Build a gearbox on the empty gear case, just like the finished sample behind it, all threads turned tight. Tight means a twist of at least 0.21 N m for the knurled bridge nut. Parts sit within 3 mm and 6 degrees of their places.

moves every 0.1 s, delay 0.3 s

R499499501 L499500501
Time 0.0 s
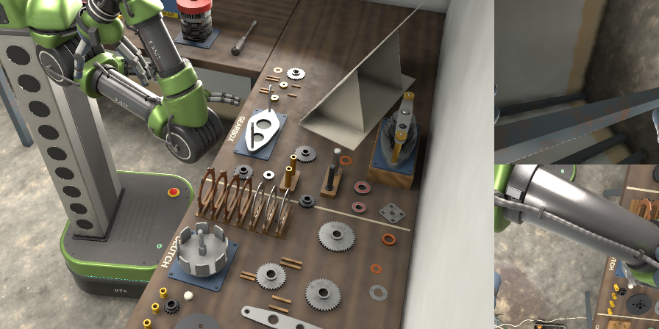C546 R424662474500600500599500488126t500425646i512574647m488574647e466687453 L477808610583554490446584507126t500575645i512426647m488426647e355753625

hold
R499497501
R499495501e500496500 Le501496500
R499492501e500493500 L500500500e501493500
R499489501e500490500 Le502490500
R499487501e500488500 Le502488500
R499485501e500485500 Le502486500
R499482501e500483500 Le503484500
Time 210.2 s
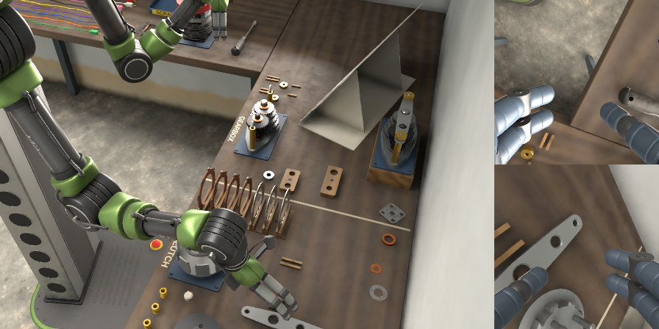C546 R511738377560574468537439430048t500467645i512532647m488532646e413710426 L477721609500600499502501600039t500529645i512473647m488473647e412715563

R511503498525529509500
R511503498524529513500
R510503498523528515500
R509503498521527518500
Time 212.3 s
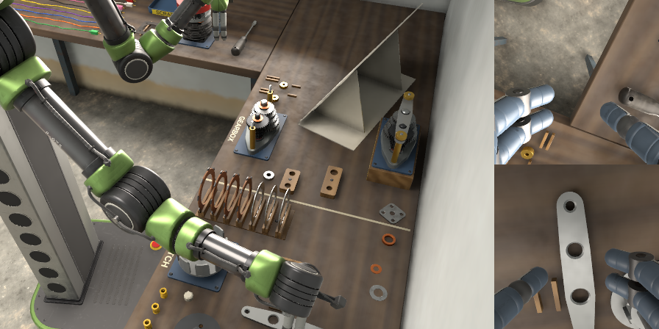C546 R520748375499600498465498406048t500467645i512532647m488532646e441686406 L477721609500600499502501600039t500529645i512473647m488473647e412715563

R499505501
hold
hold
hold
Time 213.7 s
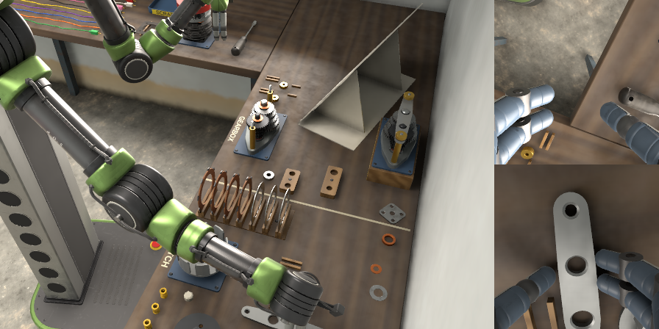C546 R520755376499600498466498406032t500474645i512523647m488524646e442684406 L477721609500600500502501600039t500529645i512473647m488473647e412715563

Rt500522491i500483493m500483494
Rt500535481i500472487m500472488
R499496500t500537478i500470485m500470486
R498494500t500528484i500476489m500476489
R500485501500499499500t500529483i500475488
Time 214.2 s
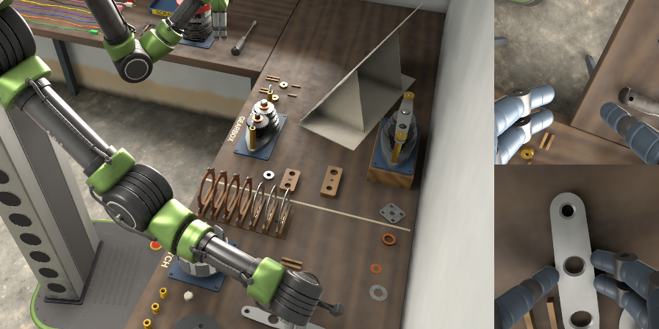C546 R520755376499600498466498406023t500479644i512519646m488520646e442684406 L477721609500600499502501600039t500529645i512473647m488473647e412715563

R501474503500498498500m500475488
R505467510498493495500t500530483i500474487m500474488
R510465519495485490500
R517467528491477486500
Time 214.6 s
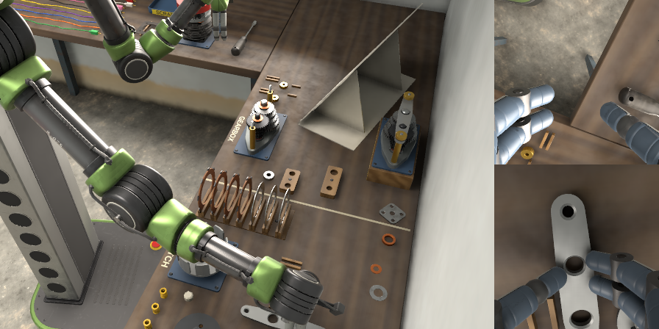C546 R520752375500600498466498406016t500483642i512516645m488517645e441685407 L477721609500600500502500600039t500529645i512473647m488473647e412715563

R521472535489472483500
R523475538488469482500
R523479540487467483500
R522481542486466484500
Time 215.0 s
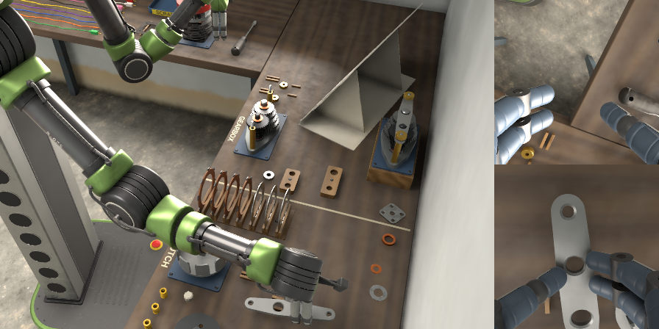C546 R525741382513599492484494402016t500483642i512516645m488517645e439690413 L476720609500600500502500600039t500529645i512473647m488473647e412715563

R522483543484465485500
R521485544484466486500
R520486544483466487500
R518487544482466488500
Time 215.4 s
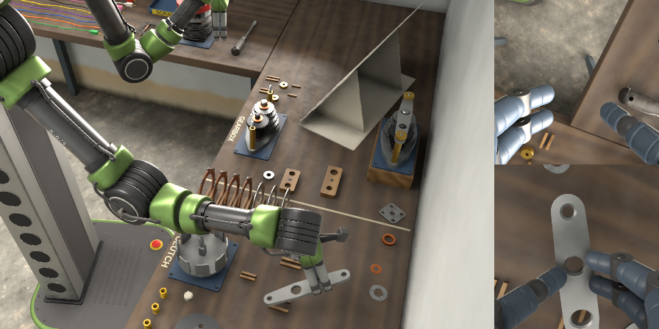C546 R534734395536592486519478404016t500483642i512516645m488517645e438694421 L477721609500600500502500600039t500529645i512473647m488473647e412715563

R516488545481466489500
R515488545480467489500
R514488546479467490500
R511490546478467491500
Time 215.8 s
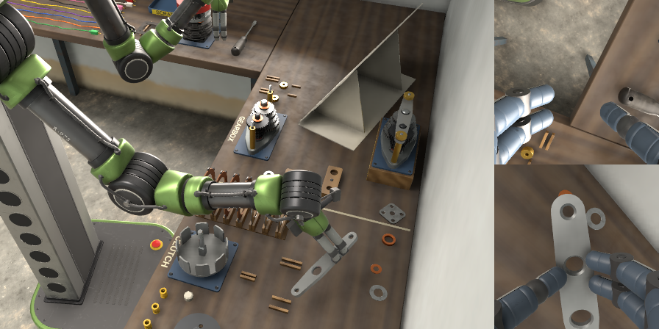C546 R541730410555582486549455425016t500483642i512516645m488517645e438697429 L477721609500600500502500600039t500529645i512473647m488473647e412715563

R509490547477467492500
R507490547477467493500
R505490547476468494500
R503491547476468494500
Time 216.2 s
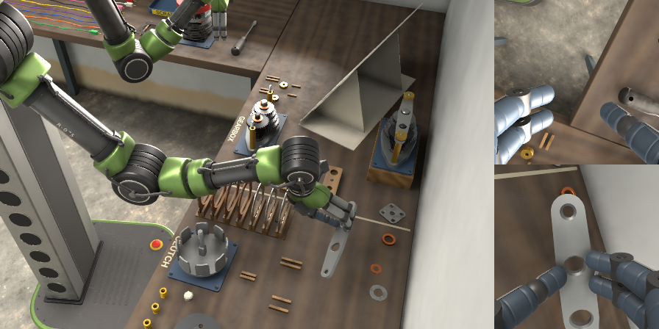C546 R547726425568572491565434462016t500483642i512516645m488517645e438698437 L477721609500600499502501600039t500529645i512473647m488473647e412715563

R500492547475468495500
R498492547475468496500
R495491547475469497500
R493492547475469498500
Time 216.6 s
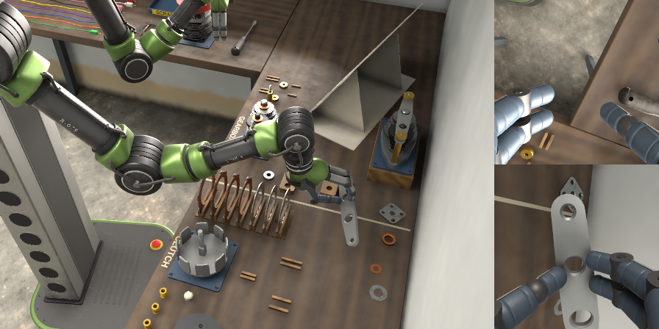C546 R549723441575566499566425508016t500483642i512516645m488517645e436700445 L477721609500600499502501600039t500529645i512473647m488473647e412715563

R490493546475469499500
R488493545475468499500
R485494545475468500500
R483494544475468501500
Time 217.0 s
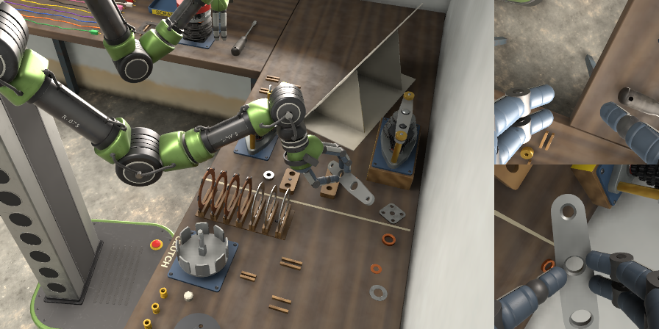C546 R548721458575565508552432552016t500483642i512516645m488517645e434701452 L477721609500600499502501600039t500529645i512473647m488473647e412715563

R481494543476468502500
R479495542476467504500
R477495542477467505500
R475495541478467505500
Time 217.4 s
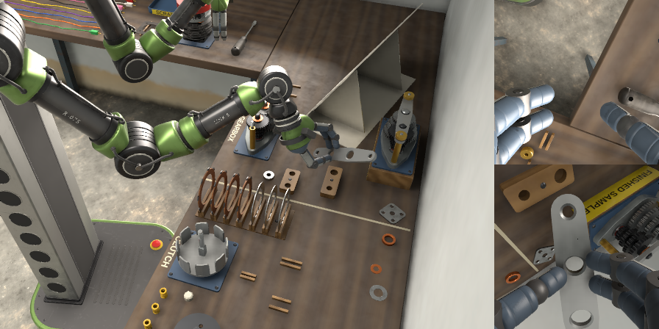C546 R544719473570569516527453584016t500483642i512516645m488517645e431702459 L477721609500600499502501600039t500529645i512473647m488473647e412715563

R473496540479466506500
R471496538479466507500
R470497537480466508500
R469498536481466510500
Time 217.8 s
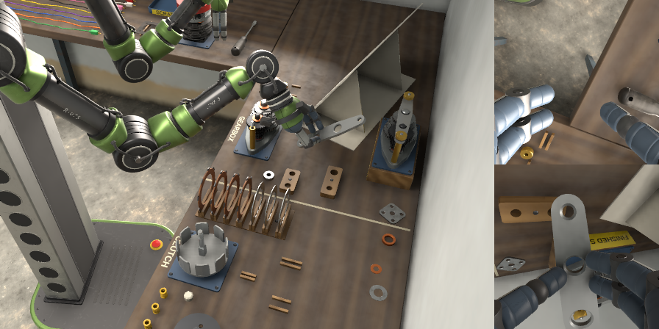C546 R537718486560577521497476597016t500483642i512516645m488517645e429703463 L477721609500600499502501600039t500529645i512473647m488473647e412715563

R469498536482466511500
R468498535482465512500
R467499534483465513500
R466501533484466514500
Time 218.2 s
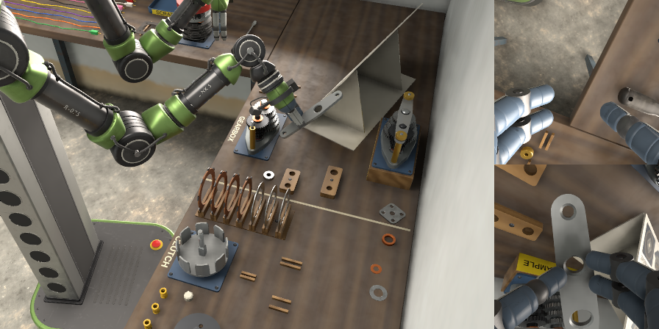C546 R527718499543588522460496592016t500483642i512516645m488517645e426703467 L477721609500600499502501600039t500529645i512473647m488473647e412715563

R466502531486467515500
R469503528487470515500
R472505523489474514500
R478505518492480511500
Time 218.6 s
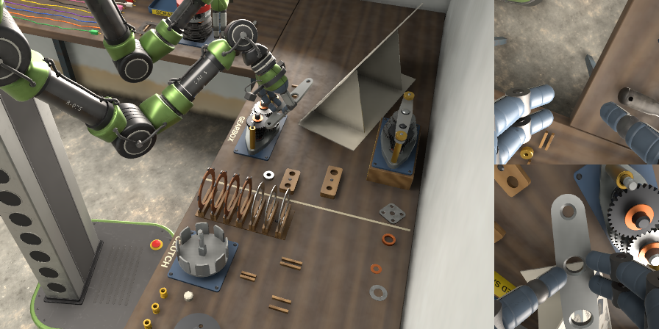C546 R515718513518597515424504565016t500483642i512516645m488517645e426701474 L477721609500600499502501600039t500529645i512473647m488473647e412715563

R484507512494486509500
R490506507497491506500
hold
hold
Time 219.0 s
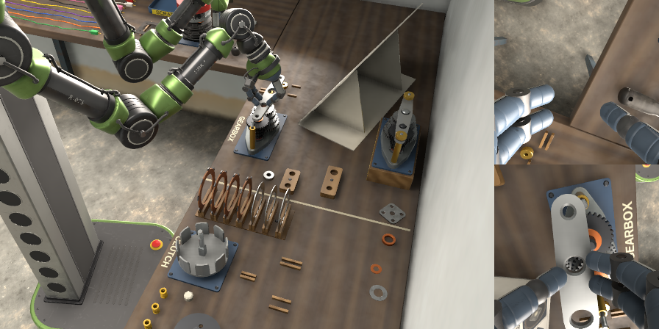C546 R506720521499600505408497540016t500483642i512516645m488517645e427698478 L477721609500600499502501600039t500529645i512473647m488473647e412715563

hold
hold
hold
hold
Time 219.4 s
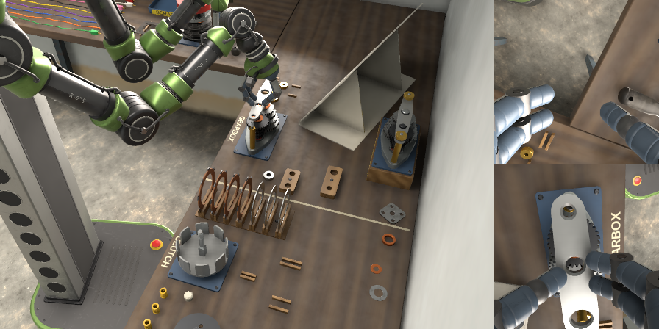C546 R504721522495600502406494534016t500483642i512516645m488517645e427698479 L477721609500600499502501600039t500529645i512473647m488473647e412715563

R498499498
hold
hold
R499499499
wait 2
R498502499500500500500
R497506498499501501500
R497508498
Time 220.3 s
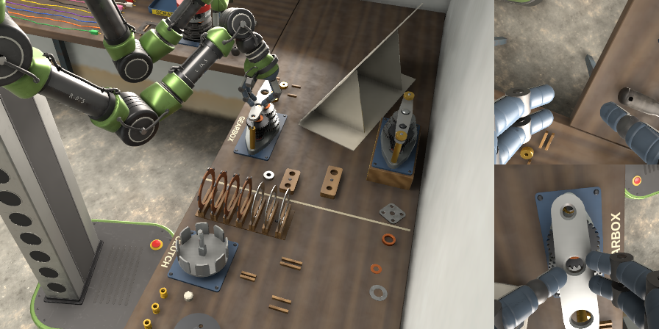C546 R504722522495600502406494535016t500483642i512516645m488517645e427698479 L477721609500600499502501600039t500529645i512473647m488473647e412715563

R498507499
R499506499
R499506499
R499506499
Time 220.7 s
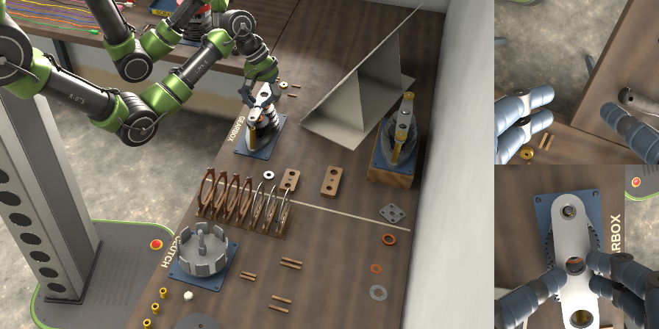C546 R504724522494600501407494535016t500483642i512516645m488517645e426698479 L477721609500600499502501600039t500529645i512473647m488473647e412715563

R498506499
R498506499
R498506499
R499507499
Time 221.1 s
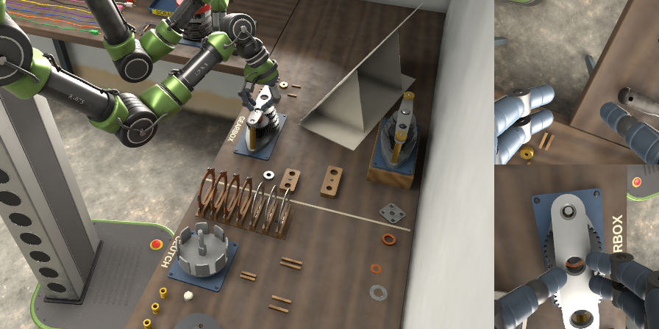C546 R504726522494600501407494535016t500483642i512516645m488517645e426699478 L477721609500600499502501600039t500529645i512473647m488473647e412715563

R499506499
R499505499
R499503499
hold
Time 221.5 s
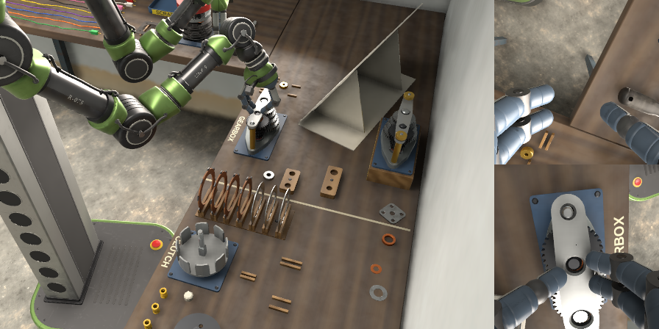C546 R504729522494600501407494535016t500483642i512516645m488517645e425699478 L477721609500600499502501600039t500529645i512473647m488473647e412715563

R499500499
hold
hold
Rt500527485i500477489m500477489 L503501497500501500500
